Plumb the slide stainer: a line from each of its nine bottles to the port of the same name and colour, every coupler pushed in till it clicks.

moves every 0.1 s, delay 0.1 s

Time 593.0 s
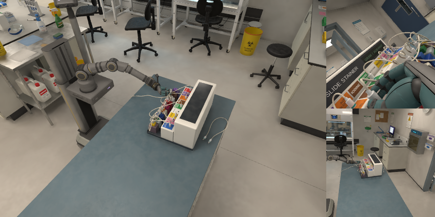C546 R508743524597500476476498403008t513528604i520549605m505549605e399714572

hold
hold
R500500499
R500501499
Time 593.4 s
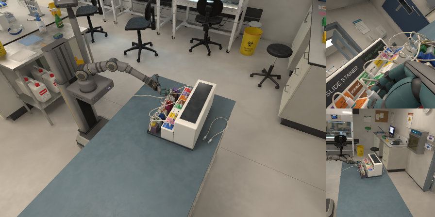C546 R508743524597500477477498403008t513528604i520549605m505549605e399713572

R500504499
R499506499
R499507500
R499507500499501501500
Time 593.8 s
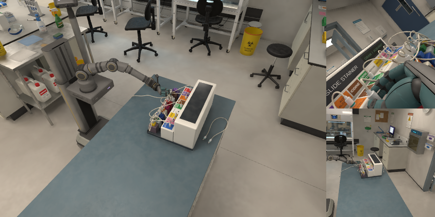C546 R508744524597500477477498403008t513528604i520549605m505549605e399714571

R499507500
R499507499
R499507499500500500500
R500507499
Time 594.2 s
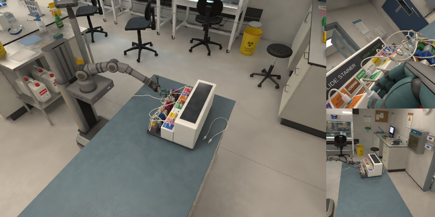C546 R508746524597501476476497403008t513528604i520549605m505549605e399716572

R500506499
R500505499
hold
hold
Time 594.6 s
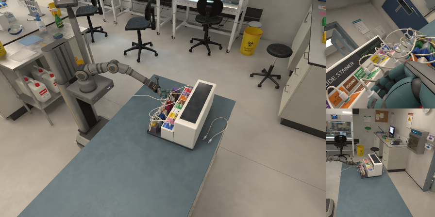C546 R508748524597500476476497403008t513528604i520549605m505549605e400717571

hold
hold
hold
R499503499t502520493i498489496m499490495
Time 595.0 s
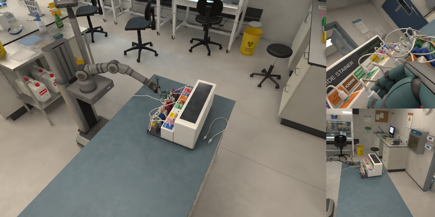C546 R508749524597500476476497403008t513528604i520549605m505549605e400718571

R499506499t504531484i497483492m499484491
R499509499t506537478i496479490m499481489
R499511499t505538477m499480488
R499514499
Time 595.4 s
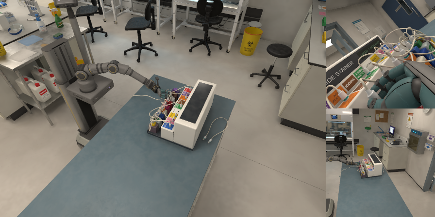C546 R508749524597500476476497403007t514529604i520549605m504548605e400718571

R500516499t504538477i495478489m499480488
R500518499
R500520499
hold
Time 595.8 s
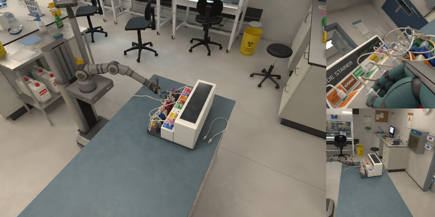C546 R508751524597499476476496403007t517529604i520549606m506548605e400720571

R500518499
hold
hold
R499508499t501537477i495477489m498479488
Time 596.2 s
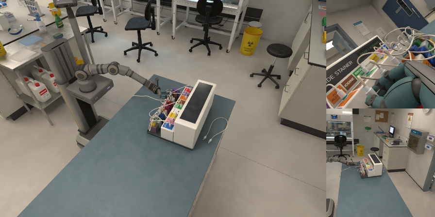C546 R508751524597498476476496403007t518530604i520549606m506548605e400722571

R499499499t499529485i497483493m498485492
R499497499t496508496i499498498m499500497e498488505
Rt494490500i499510499m500511499
Rt494487501i499513500m499513500
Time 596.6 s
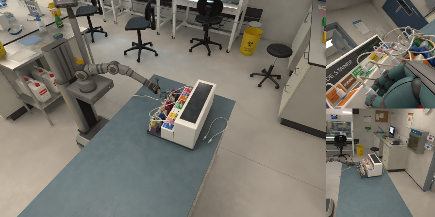C546 R508751524597500476476496403008t518529604i522550606m507549605e400719571

R498498499t495486501i499513500m499513501
R495498500t497490500i499506500m498510500
R489498501t499496500m498508500
R478498503t501501500
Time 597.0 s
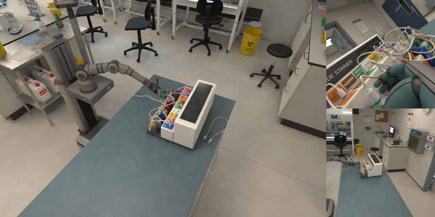C546 R508750525597500476476497403034t512516604i520562605m505561605e400718573

R470498505i500499500
R468498507m500501501
R473498505m501498501
R483499503t500501500m501496500
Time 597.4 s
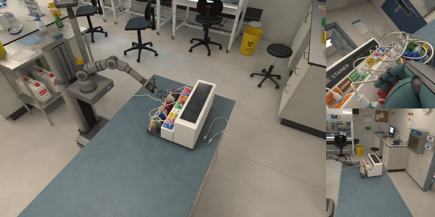C546 R500750526597500476476497403036t513516604i520562605m504567605e397709576

R491499501m501496500
hold
hold
Rm500499500
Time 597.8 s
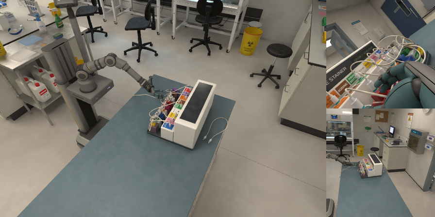C546 R496750527597500476476497403033t513517604i520562605m505563605e396706577

R500500499
hold
hold
hold
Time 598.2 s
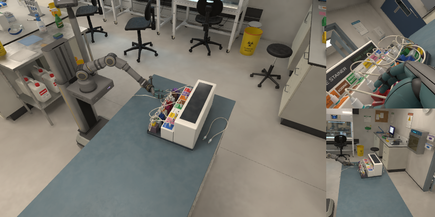C546 R496750527597500476476497403032t513517604i520562605m505562605e396706577

hold
hold
hold
hold
